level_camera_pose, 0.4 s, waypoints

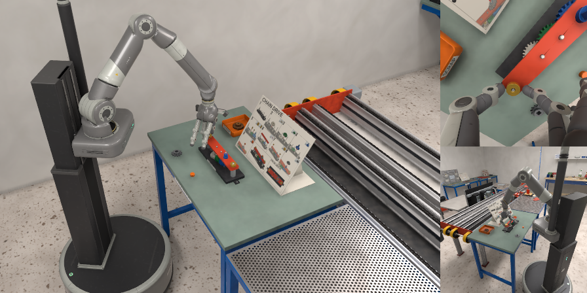R -57 1253 1770, 0 100 0, -40 0 -91, 34, tips 0 -30 176, 30 123 158, 0 28 178, -30 124 158. Base. Camera 1352, 0 60 80, 100 0 0
R486813692500600500460500409034t500500500i500500500m500500500r500500500 B500500500

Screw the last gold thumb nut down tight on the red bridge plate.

R486813692500600500547500411034i500501500
